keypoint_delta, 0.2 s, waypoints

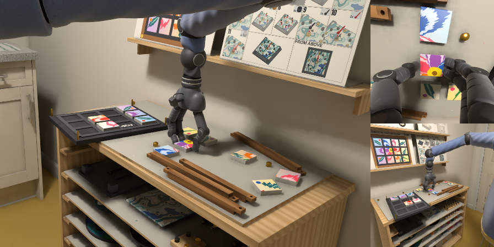R 36 460 1156, 0 100 0, -68 -1 73, 55, tips 0 -40 176, 15 38 178, -15 38 178. Base. Camera 493, 2 33 94, 100 -7 0

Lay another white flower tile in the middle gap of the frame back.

R500499501488499511510500487t500513497i500490498m500490498 B500500501
